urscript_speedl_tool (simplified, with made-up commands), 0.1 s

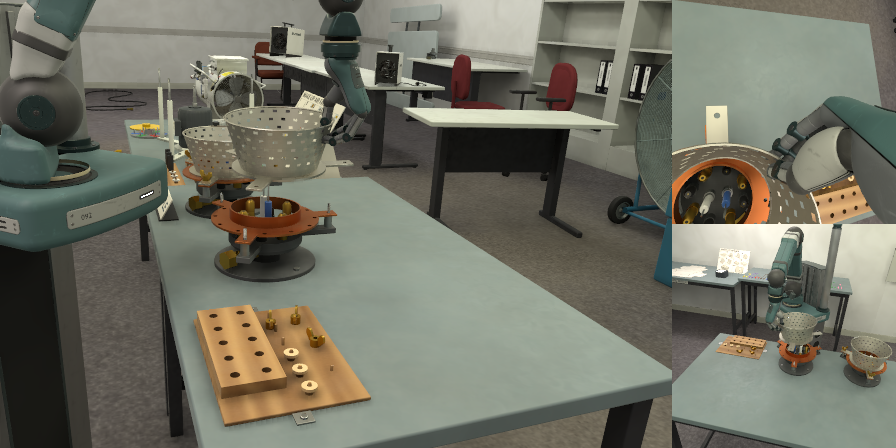R -7 194 1060, -50 82 28, 74 57 -34, 0, tips 15 41 123, 24 52 125, 7 53 125. Base. Camera 459, 2 32 95, 100 -5 0

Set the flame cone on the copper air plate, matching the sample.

speedl(in_tool([0.001, 0.006, 0.114, -0.02, -0.15, -0.22]), a=5)
rq_move(255)
set_thumb([0.000, 0.000, 0.000])
set_index([0.000, 0.000, 0.000])
set_middle([0.000, 0.000, 0.000])
set_base([0.000, 0.000, 0.00])
